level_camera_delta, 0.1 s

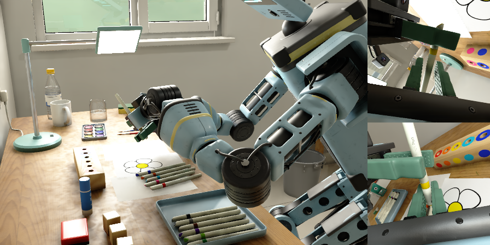R -130 370 1073, -42 23 -88, -73 50 48, 10. L -151 324 1092, -48 47 74, -65 38 -66, 22. Base. Camera 461, 0 29 96, 100 1 0

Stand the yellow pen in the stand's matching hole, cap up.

R501499499493504494490 L498499503500500502478 B500500500
